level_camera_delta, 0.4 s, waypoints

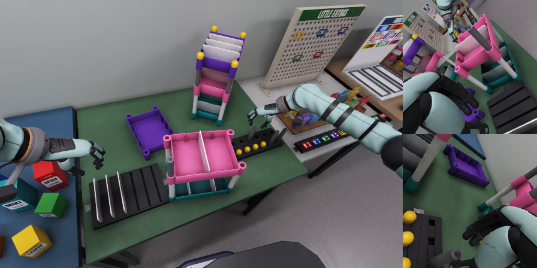R 283 558 498, -1 100 0, -96 -1 29, 32, tips 13 17 105, 18 61 105, 3 62 105. L -214 419 206, 0 100 0, -79 0 -61, 21, tips 13 -22 105, 18 -56 105, 3 -56 105. Base. Camera 1437, 8 79 61, 99 -11 0

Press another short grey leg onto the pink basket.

R502530502500500499499t500501500i501501500m500500500 L499500500t500500500m500500500 B500500500
